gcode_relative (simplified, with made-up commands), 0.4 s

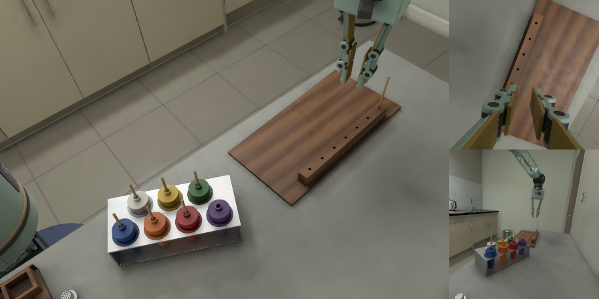R 812 -588 1028, -2 1 -100, -17 98 1, 24. Base. Camera 174 -884 1633, 39 48 -79, 70 -71 -9

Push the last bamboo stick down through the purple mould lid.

G91 G1 X79.2 Y-23.3 Z-11.8
